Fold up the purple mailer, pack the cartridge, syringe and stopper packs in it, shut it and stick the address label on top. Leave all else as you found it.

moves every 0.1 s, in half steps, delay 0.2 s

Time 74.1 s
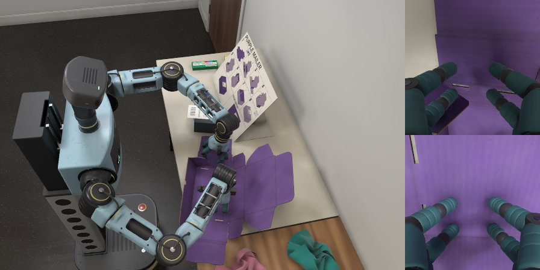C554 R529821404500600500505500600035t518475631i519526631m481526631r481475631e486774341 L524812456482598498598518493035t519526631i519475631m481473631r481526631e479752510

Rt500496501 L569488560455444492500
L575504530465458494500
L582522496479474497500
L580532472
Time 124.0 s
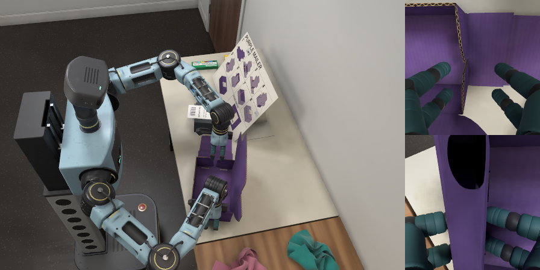C554 R521825385498599484509516598003t519499607i519518607m481519608r481499606e480766330 L527798451499600491510509599050t518533631i519467631m481467631r481533631e477741514

R509502440e480486477 L521472517471498504500
R509502440 L512484508484500501500
R511502441 L505492503491500500500
R509504449
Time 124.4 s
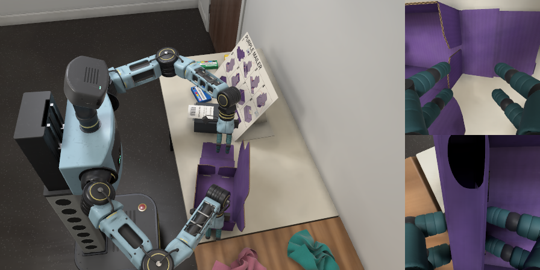C554 R523825376498599483508517598003t519499607i519518607m481519608r481499606e476765325 L532791454497595469509531595050t518533631i519467631m481467631r481533631e474744520

R508506461 L499500502
R502506477
R500508487
hold
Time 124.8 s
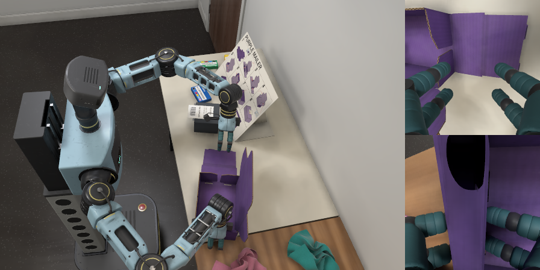C554 R525825368499599484508516598003t519499607i519518607m481519607r481499606e472763322 L533790455497594466509534593050t518533631i519467631m481467631r481533631e474744521

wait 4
L496498498
hold
Ri500488492m500487490r500510491
hold
